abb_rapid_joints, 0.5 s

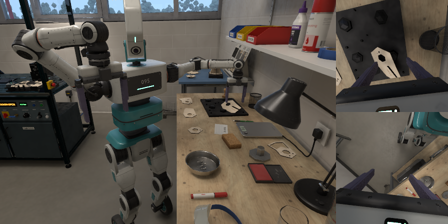R joints -14 137 37 99 -43 95 -147, 378 -295 307, 0 0 -100, 0 100 0, 128. L joints 91 111 -87 86 89 -94 -62, 218 682 63, -1 0 -100, 61 79 0, 104. Torso joints 388. Base. Camera 1018 -511 592, -73 55 -41, 60 80 -2
T_ROB_R: MoveAbsJ [-13.9,136.7,37.1,99.3,-42.8,95.5,-147.1], vmax, fine, tool0;
T_ROB_R: g_MoveTo 128.0;
T_ROB_L: MoveAbsJ [91.0,111.1,-86.7,86.1,89.2,-94.4,-62.5], vmax, fine, tool0;
T_ROB_L: g_MoveTo 103.8;
Set_torso [388.0];
Set_base [0.0,0.0,0.0];

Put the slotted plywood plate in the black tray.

T_ROB_R: MoveAbsJ [-14.0,136.8,37.1,99.2,-42.8,95.4,-147.1], vmax, fine, tool0;
T_ROB_L: MoveAbsJ [89.8,122.2,-87.4,105.2,80.1,-87.0,-53.8], vmax, fine, tool0;
T_ROB_L: g_MoveTo 101.1;
